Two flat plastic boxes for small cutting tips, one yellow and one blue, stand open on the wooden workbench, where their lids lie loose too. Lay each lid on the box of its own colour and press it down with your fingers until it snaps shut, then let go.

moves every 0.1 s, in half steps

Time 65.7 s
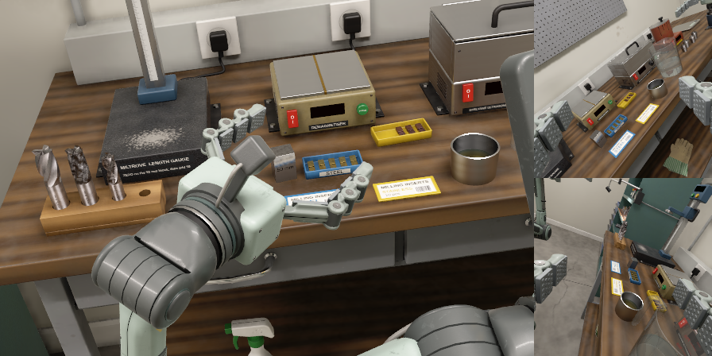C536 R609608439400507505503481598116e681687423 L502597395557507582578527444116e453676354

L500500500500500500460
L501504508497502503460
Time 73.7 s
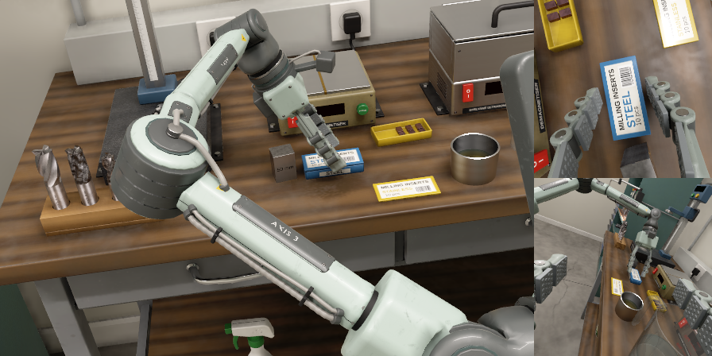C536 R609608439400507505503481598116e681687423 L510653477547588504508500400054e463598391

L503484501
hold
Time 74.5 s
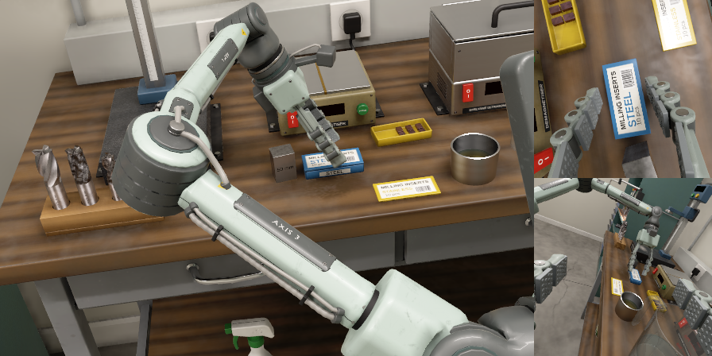C536 R609608439400507505503481598116e681687423 L510651477547588504508500400052e464597391

hold
hold
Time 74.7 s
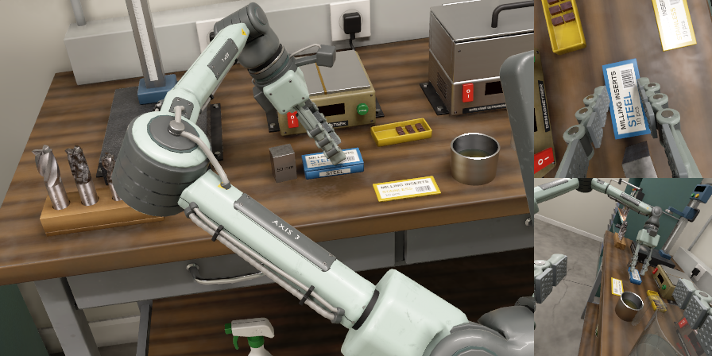C536 R609608439400507505503481598116e681687423 L510651477547588504508500400029e464597391

hold
hold
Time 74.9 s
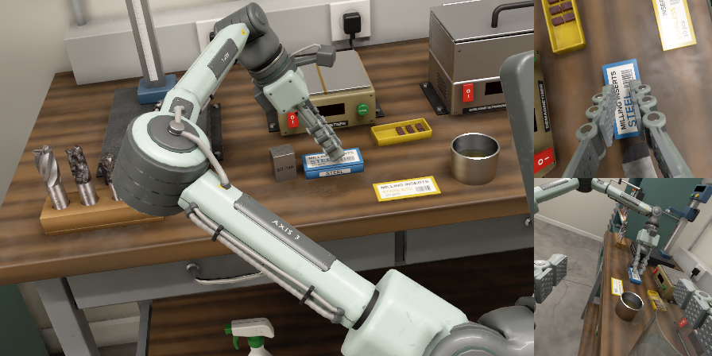C536 R609608439400507505503481598116e681687423 L510651477547588504508500400018e464597391

L500504500
L498512501
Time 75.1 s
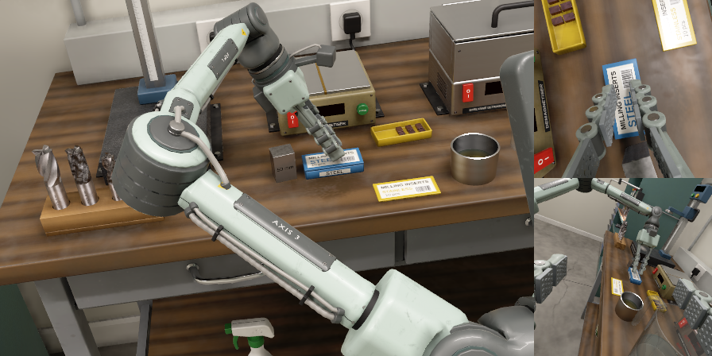C536 R609608439400507505503481598116e681687423 L510651477547588504508500400018e464597391

L498520501
L501520502
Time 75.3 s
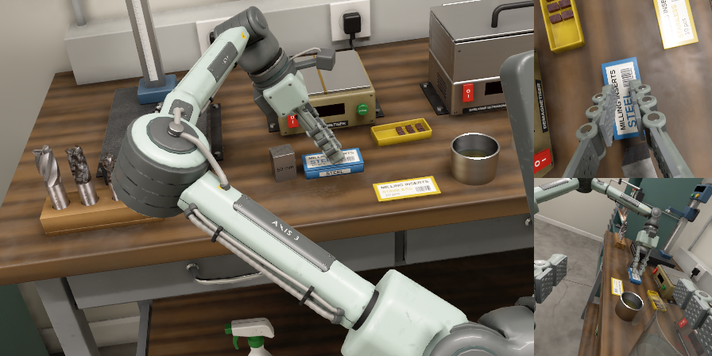C536 R609608439400507505503481598116e681687423 L510652477548588504508501400018e464597391

L501526502
L501532502
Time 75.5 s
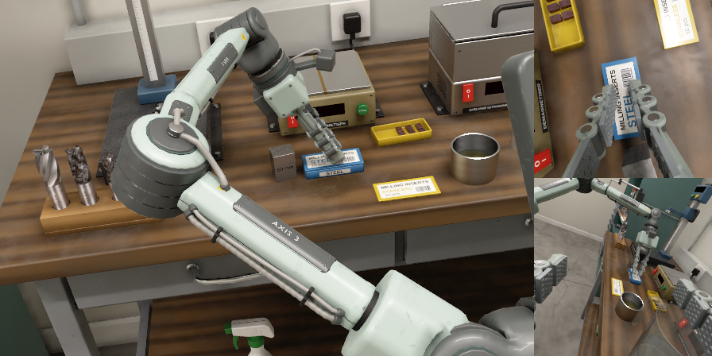C536 R609607439400507505503481598116e681687423 L510653477548588505508501400018e464598391

L499534503
hold
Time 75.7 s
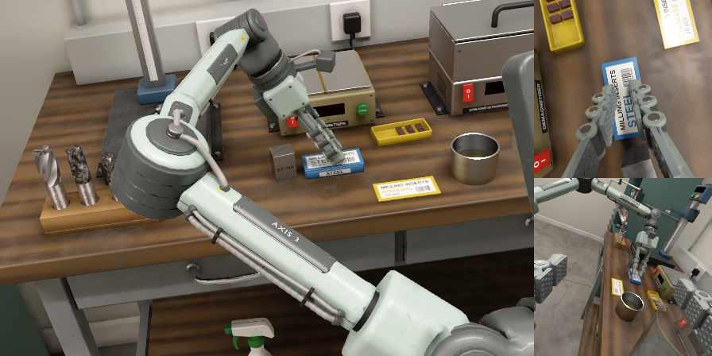C536 R609607438400507505503481598116e681687423 L510653477548588505508501400018e463598391

L499534503
hold
hold
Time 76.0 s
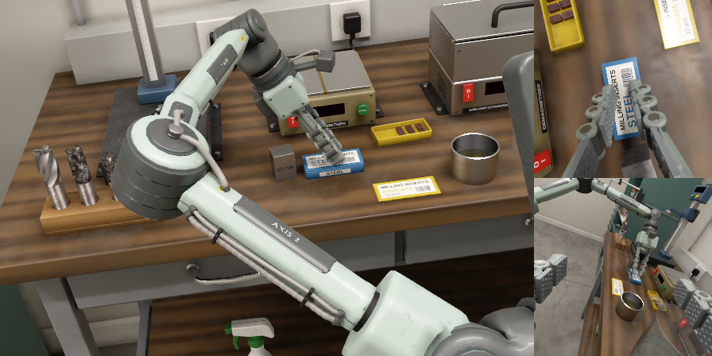C536 R609607438400507505503481598116e681687423 L510653477548588505508501400018e463598391

L499514503497500503540
L501490502497498503540
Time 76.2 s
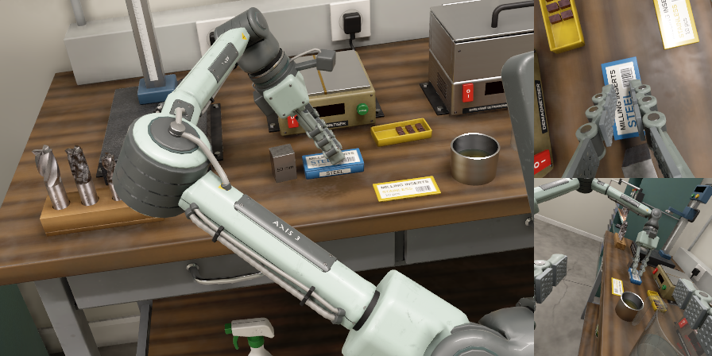C536 R609608439400507505503481598116e681687423 L510653477547588504508500400018e464598392

L504454499498492501540
L512424492502484499540e501478478
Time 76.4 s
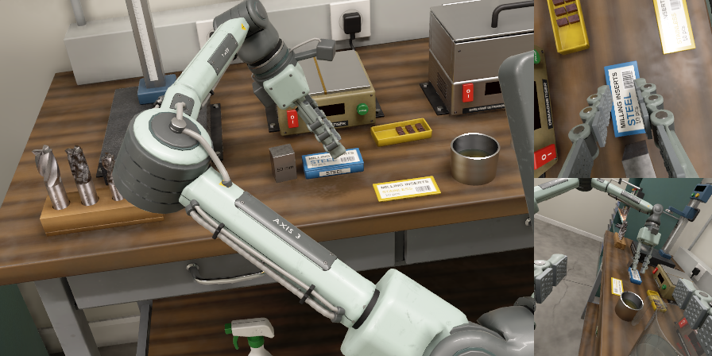C536 R609608439400507504503481598116e681687423 L511646477547588506513499401035e465596391

L521434487502474499540
L523464486502466499540
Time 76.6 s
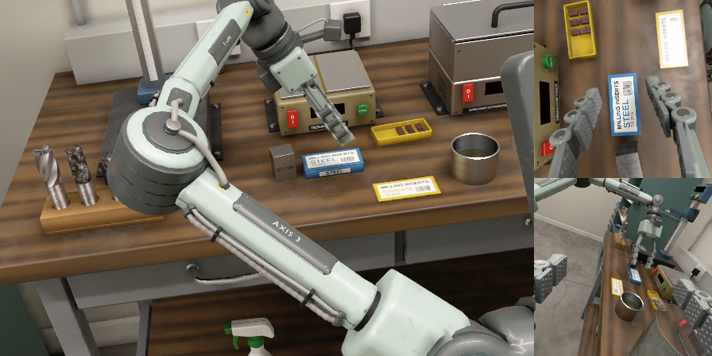C536 R609607439400507505503481598116e681687423 L513640475546588511524500403059e464593387

L525484485502462499540
L526492483502462499540
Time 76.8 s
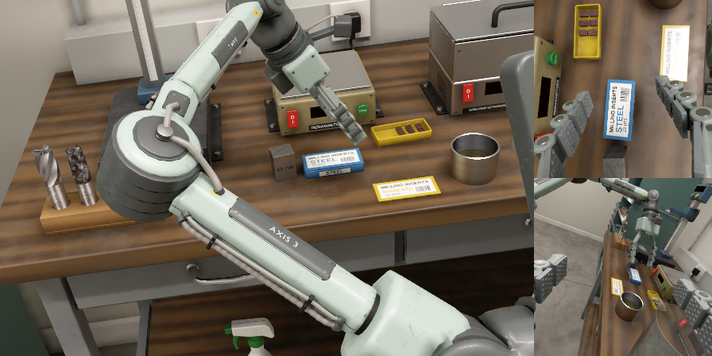C536 R609608439400507504503481598116e681687423 L515639474545588517534501406076e463592382

L526496483501462497529
L524498484501462497500
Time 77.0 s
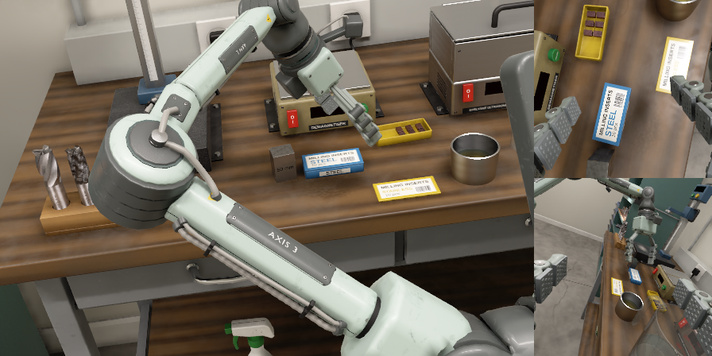C536 R609608439400507504503481598116e681687423 L519639472542587526551501414105e463590378

L524498484501462497500
L524500484500464500500
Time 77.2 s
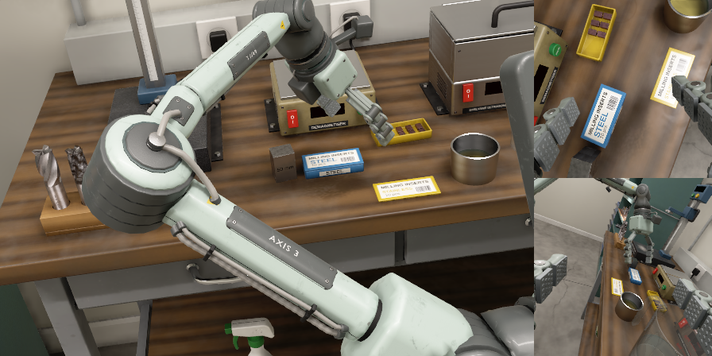C536 R609608439400507504503481598116e681687423 L522638470538587532563502422105e463588374

L524502484500464500500
L524502484501462497500
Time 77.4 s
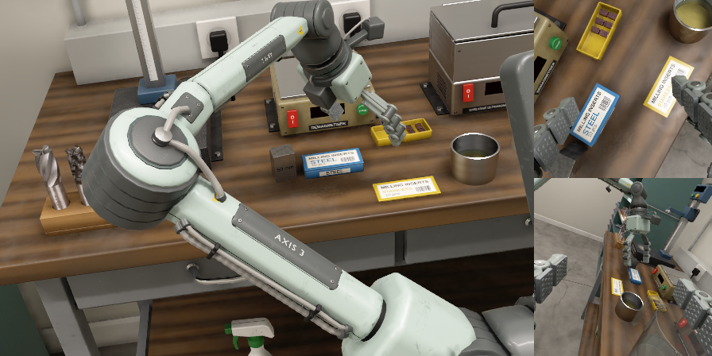C536 R609608439400507504503481598116e681687423 L524639469534587536570502429105e465584370

L524502484501462497500
L522502484500462500500e530462475
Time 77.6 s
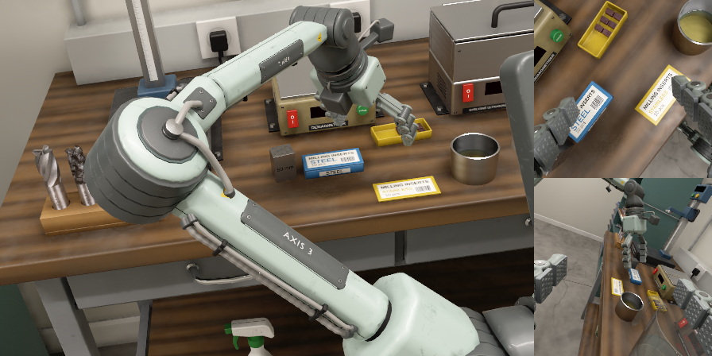C536 R609608439400507504503481598116e681687423 L527639466528586542582501443105e468580367

L522502484500462500500e524470484
L522504482501464497500e518480490
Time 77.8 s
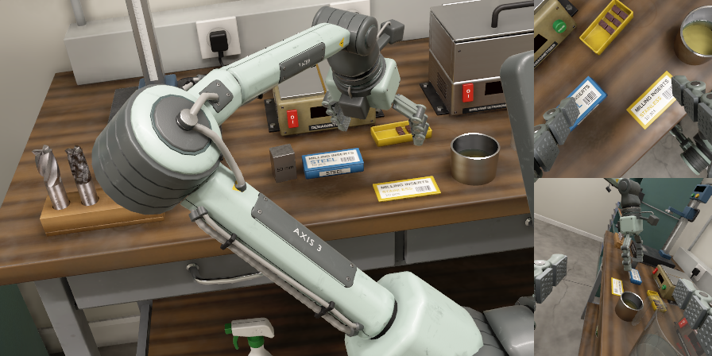C536 R609608439400507504503481598116e681687423 L529639465521586546590502456105e471577365

L522506484501464497500e516484497
L522508484501462497500e518484503
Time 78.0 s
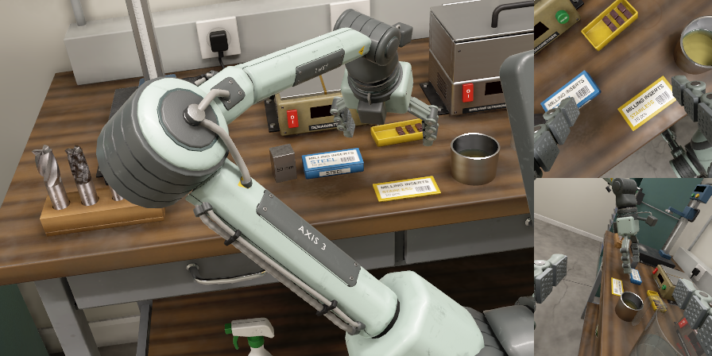C536 R609608439400507505503481598116e681687423 L531640463517586549594501465105e472575364

L520510485502462499500e520484508
L518512485500462500500e521484514
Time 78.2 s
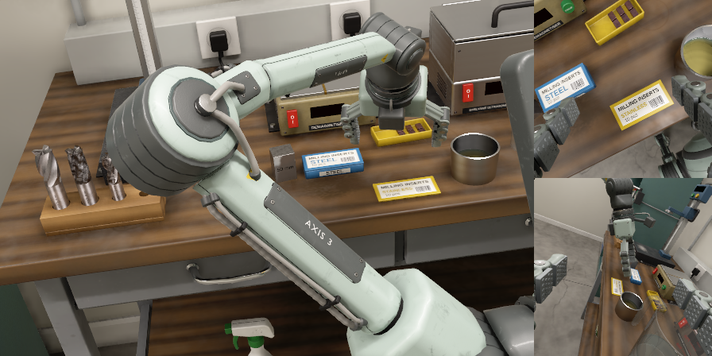C536 R609608439400507505503481598116e681687423 L533641462510585552598501479105e475573365

L517518488499464498500e525484517
L514522491501466497500e525484519
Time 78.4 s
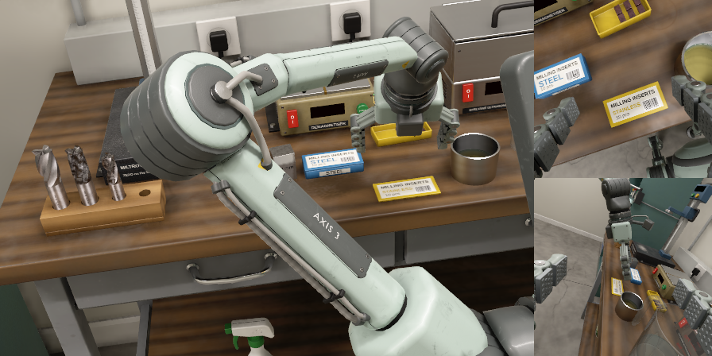C536 R609608439400507505503481598116e681687423 L536643460501585553600501496105e478571367

L508524493501474497500e519488519
L503520497499484498500e512494517
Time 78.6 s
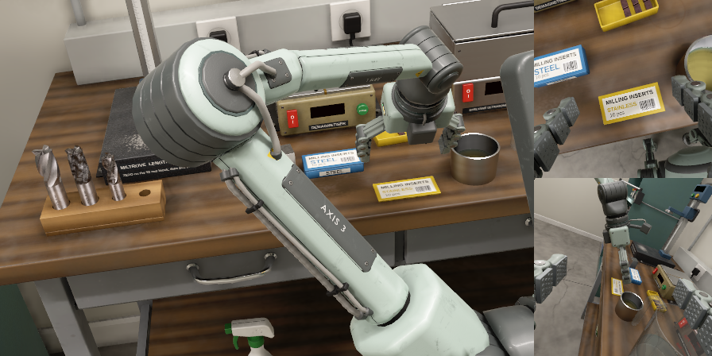C536 R609608439400507505503481598116e681687423 L536646459497585553600500505105e480569369

L502512499500492500500e503500509
Le501502504
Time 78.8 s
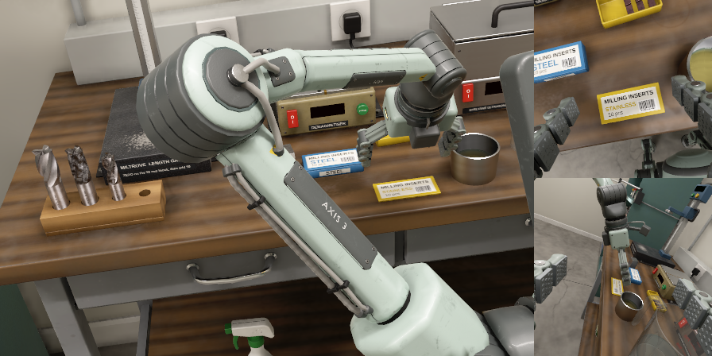C536 R609608439400507505503481598116e681687423 L536647459496585553600500507105e481569370

L500500500
hold
L500502500
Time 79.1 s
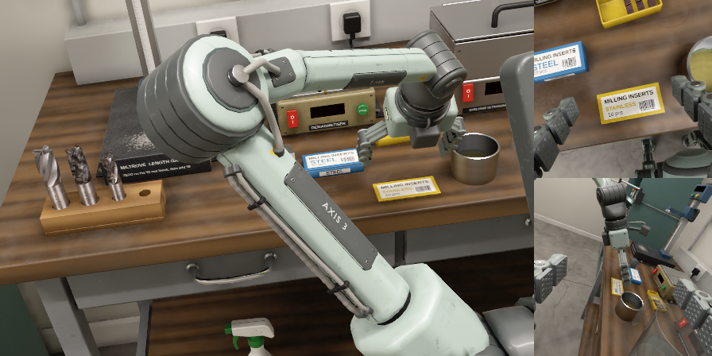C536 R609608439400507505503481598116e681687423 L536647459496585553600500507105e481569370

L502516499e491508511
L503532497e484518527
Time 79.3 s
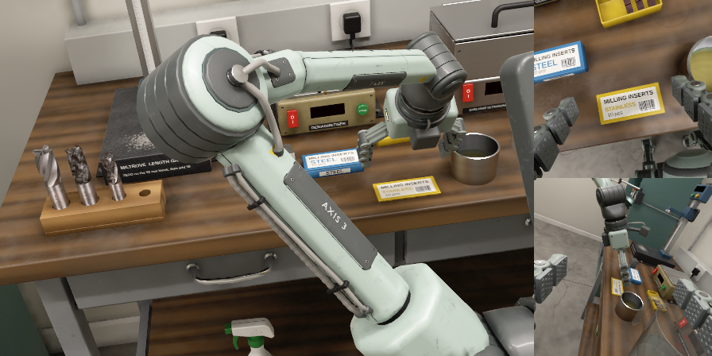C536 R609608439400507505503481598116e681687423 L537648459496585553600500507105e480570371

L503546497499498498500e480524534
L503548497e482526535
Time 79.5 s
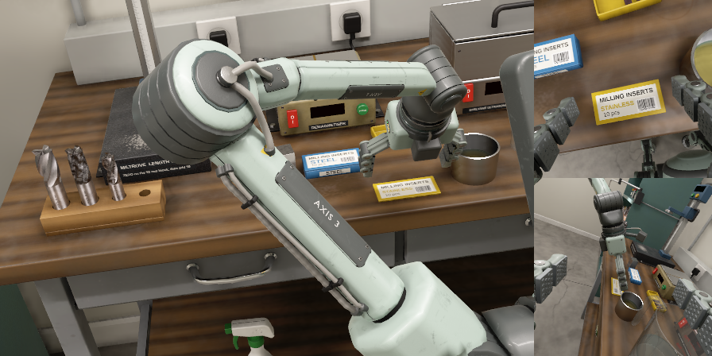C536 R609608439400507505503481598116e681687423 L537653459496585553600500508105e478572375

L501540497e487522530
L500526500e490518520
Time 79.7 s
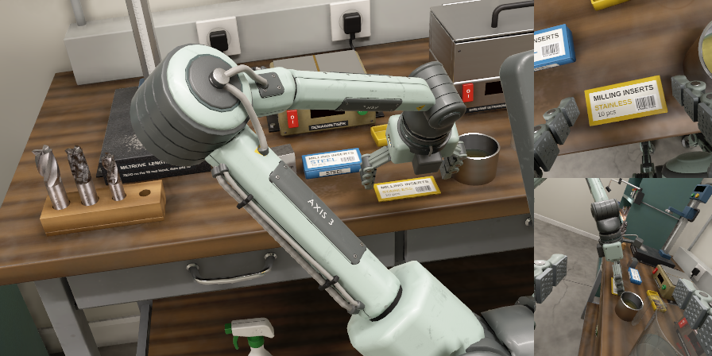C536 R609608439400507505503481598116e681687423 L537657459496585553600500508105e476575378

L500512500500500500500e493510511
L500504500e499504503
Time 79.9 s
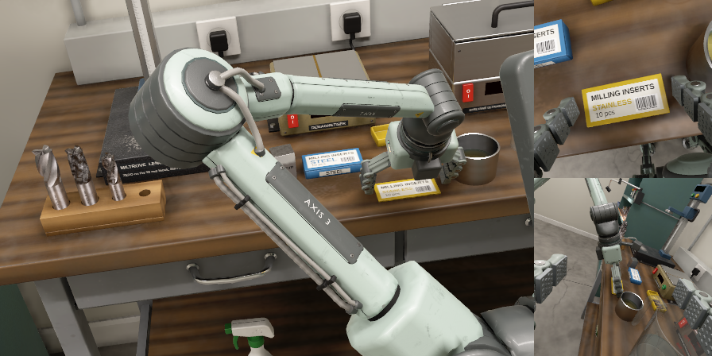C536 R609608439400507505503481598116e681687423 L537659459496585553600500508105e476576380

hold
hold
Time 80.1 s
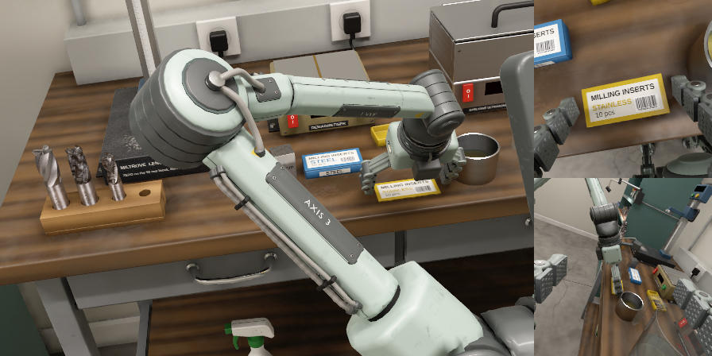C536 R609608439400507505503481598116e681687423 L537659459496585553600500508105e476576380

L500500500500500500480
hold
hold
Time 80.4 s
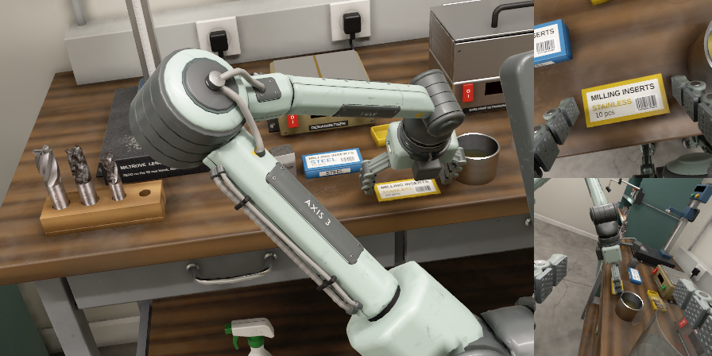C536 R609608439400507505503481598116e681687423 L537659459496585553600500508105e476576380

hold
hold
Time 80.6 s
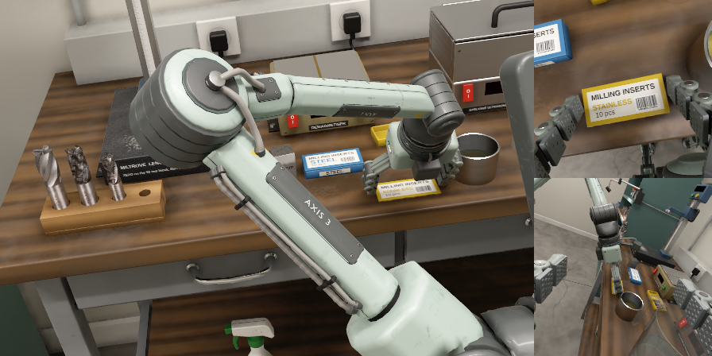C536 R609608439400507505503481598116e681687423 L537659459496585553600500508095e476576380

hold
L500498500
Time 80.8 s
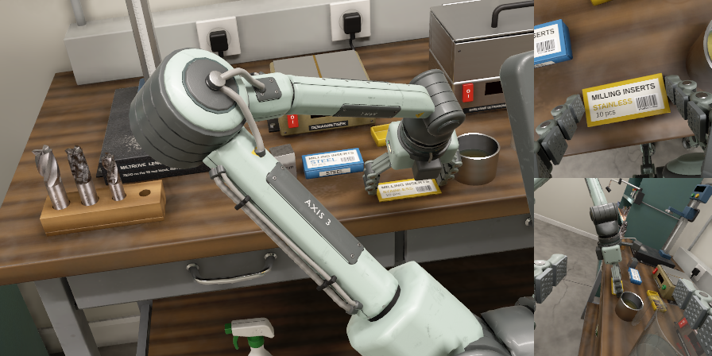C536 R609608439400507505503481598116e681687423 L537659459496585553600500508094e476576380

L501480502e487510500
L501458502e480518496
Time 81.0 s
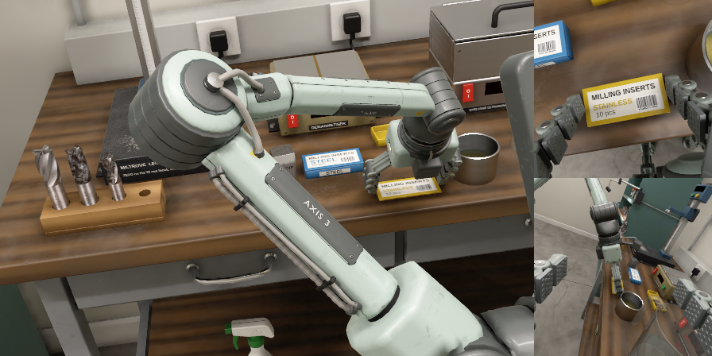C536 R609608439400507505503481598116e681687423 L537657459496585553600500508094e475577379

L500438506e486508490
L501426516e499498492
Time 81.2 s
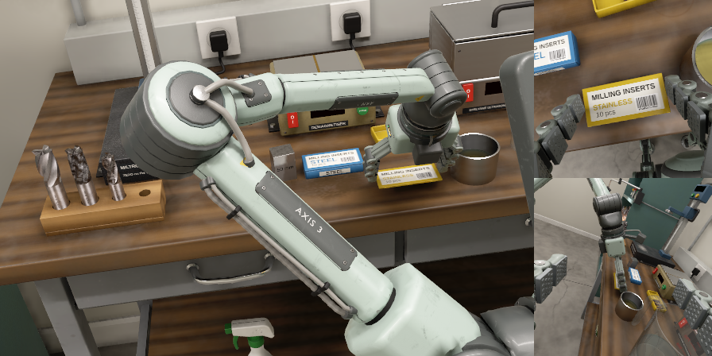C536 R609608439400507505503481598116e681687423 L537651459496585553600500508094e473578378

L504440549500496500500e509502527
L506466582500494500500e515516565
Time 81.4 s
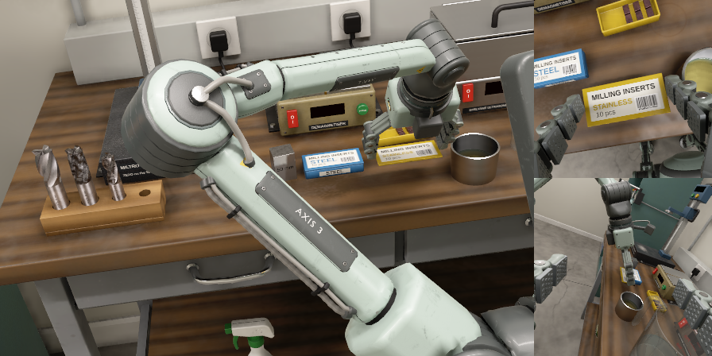C536 R609607439400507505503481598116e681687423 L538643463495585553600500509094e474578380

L507490599501494502500e516530587
L508498594503494501500e518532580
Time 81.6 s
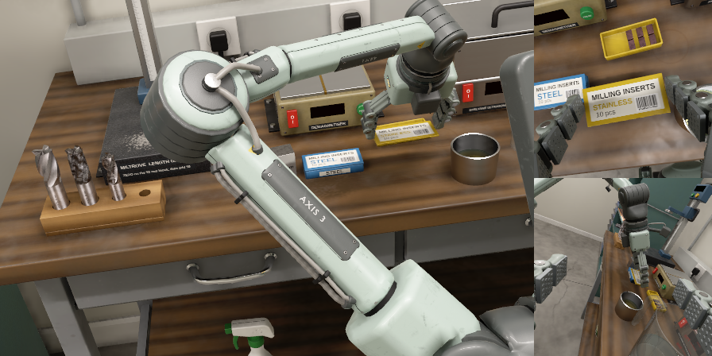C536 R609608439400507505503481598116e681687423 L538642472494585552599500511094e476581390

L507502571e518520555
L505502547502498499500e511514534
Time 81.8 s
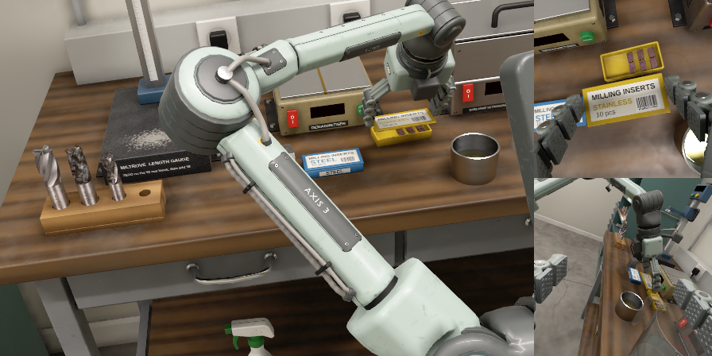C536 R609608439400507505503481598116e681687423 L539642481493585551599500513094e478583397

L502500525e504510518
hold
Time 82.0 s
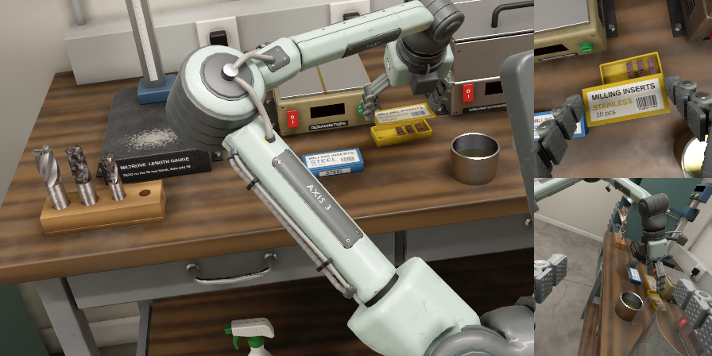C536 R609608439400507505503481598116e681687423 L540642485493585552599500514094e479585399

hold
hold
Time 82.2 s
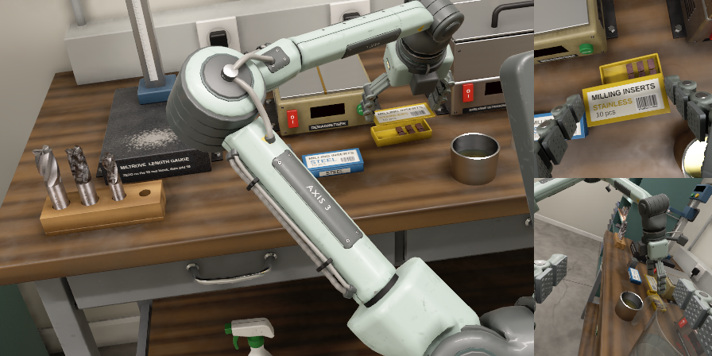C536 R609608439400507505503481598116e681687423 L540642486493585552599500514094e479585399

L502500520
L506504542500498500500
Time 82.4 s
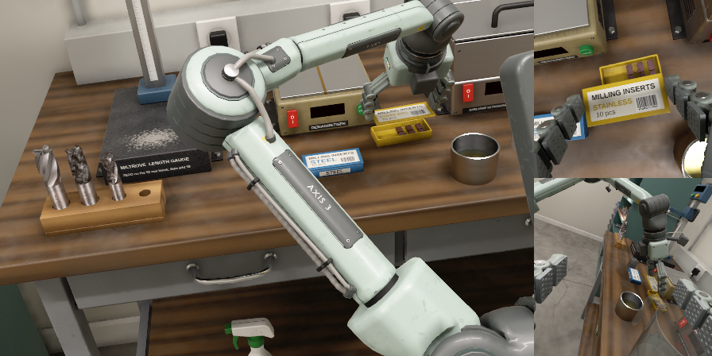C536 R609608439400507505503481598116e681687423 L540642487493585552599500514094e480585400

L509522552
L508538548e512530542
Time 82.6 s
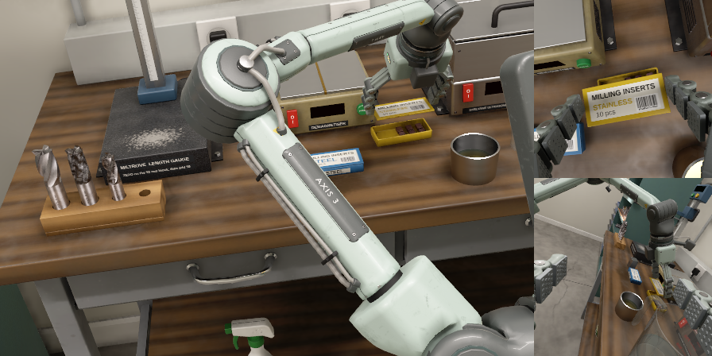C536 R609608439400507505503481598116e681687423 L541644493492585552599500515094e483585404

L503548528e499536534
L501550510502500499500e493524517
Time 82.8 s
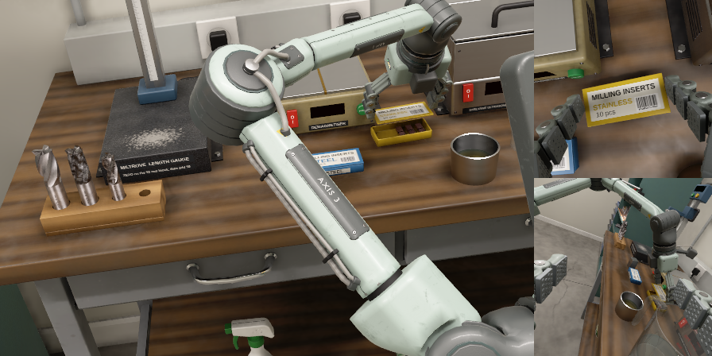C536 R609608439400507505503481598116e681687423 L541649497492585552599500515094e483589408

L500538500e494512508
L499526498e497508505
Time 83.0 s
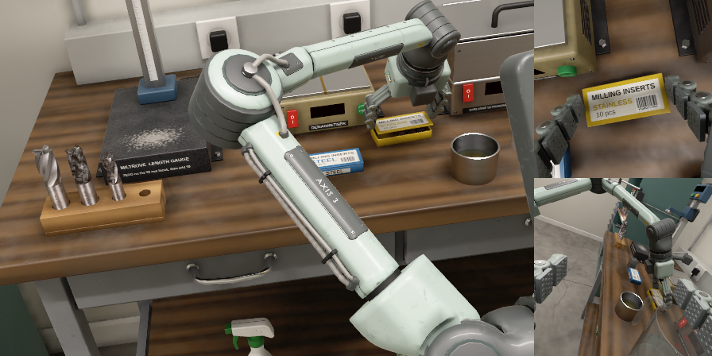C536 R609607439400507505503481598116e681687423 L541653497492585553599500515094e483591409

hold
L500502500
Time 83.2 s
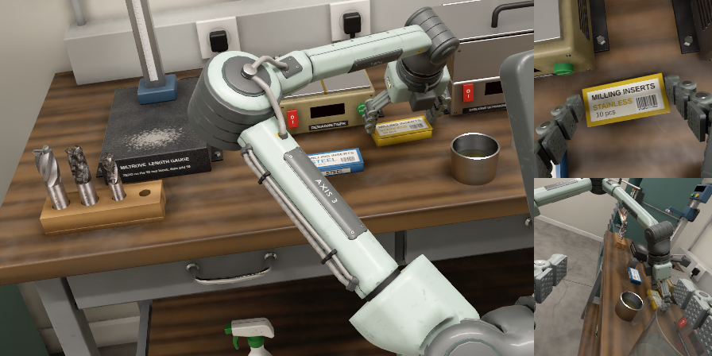C536 R609608439400507505503481598116e681687423 L541655497492585552599500515094e482591409

hold
hold
L500502500500500500510
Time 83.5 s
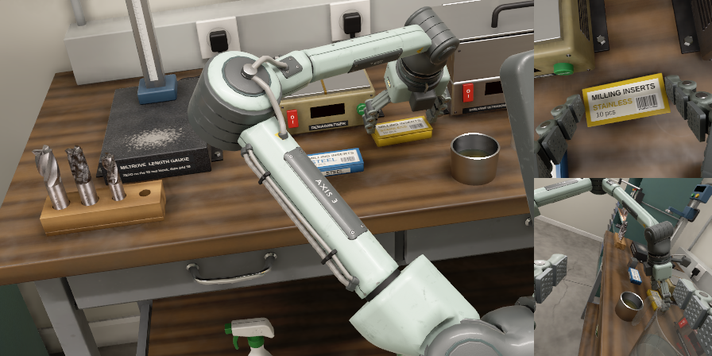C536 R609608439400507505503481598116e681687423 L541655497492585552599500515094e482591409

L500502500500500500509
hold
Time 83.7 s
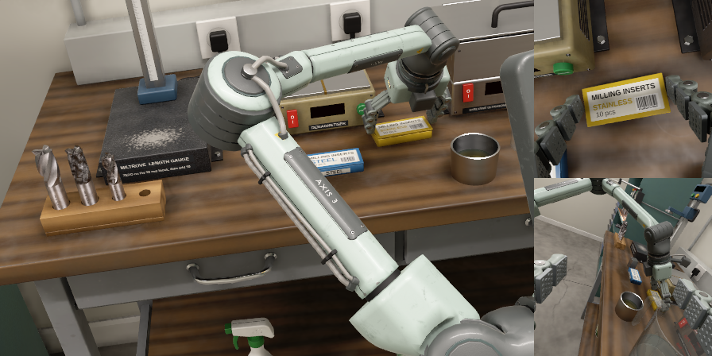C536 R609608439400507505503481598116e681687423 L541655497492585552599500515099e482591409

hold
L500496500
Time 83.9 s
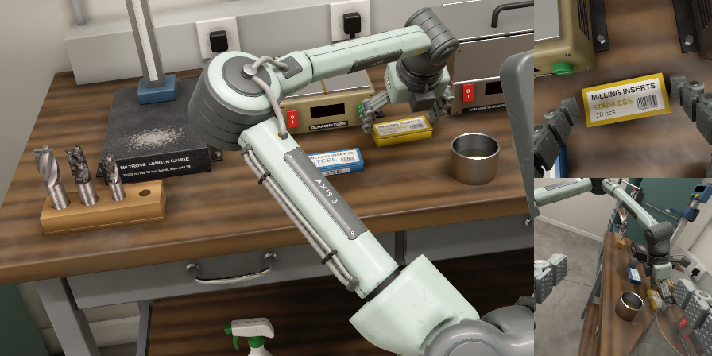C536 R609608439400507505503481598116e681687423 L541655497492585552599500515103e482591409

L501490497
L501482497
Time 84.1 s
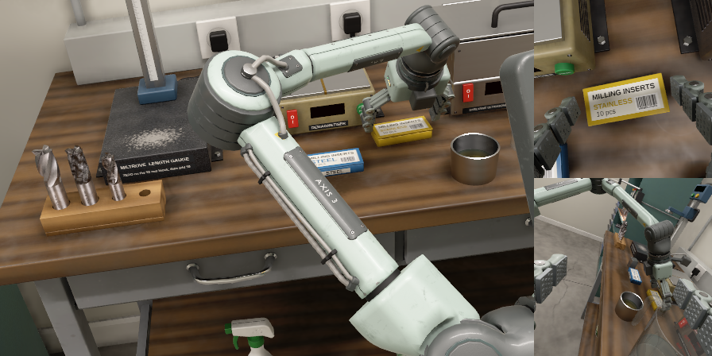C536 R609608439400507505503481598116e681687423 L541654496492585552599500515103e482591409

L501480496
L501484496
